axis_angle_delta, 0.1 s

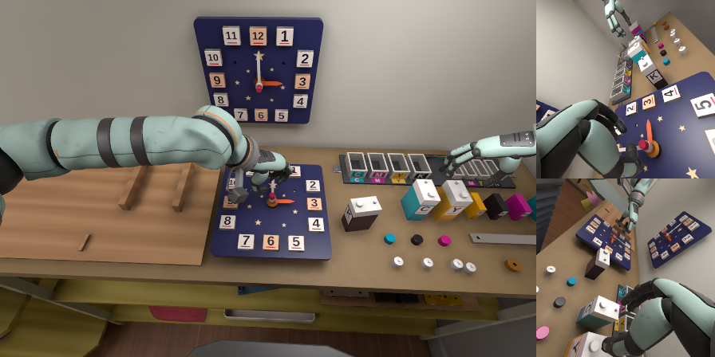R 471 -367 153, 0 0 -100, 40 92 0, 50, tips 12 8 104, 18 71 105, 3 71 105. L 459 13 112, 0 0 -100, -55 83 0, 10, tips 15 -23 90, 14 -56 92, 5 -36 62. Base. Head 3 44. Camera 151 3 542, 61 4 -79, 5 -100 -1

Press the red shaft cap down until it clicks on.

right position: 0.0 0.0 0.0; gripper: 5.0; thumb: 0.0 0.0 0.0; index: 0.0 -0.1 0.0; middle: 0.0 0.0 0.0
left position: -0.1 0.3 3.2; rotation: 0.04 0.04 -1.00 1.5; gripper: 2.6; thumb: -0.3 1.2 0.1; index: -0.2 -1.3 -0.1; middle: 0.0 0.0 0.0
base: 0.0 0.0 0.0
head: 0.1 0.0
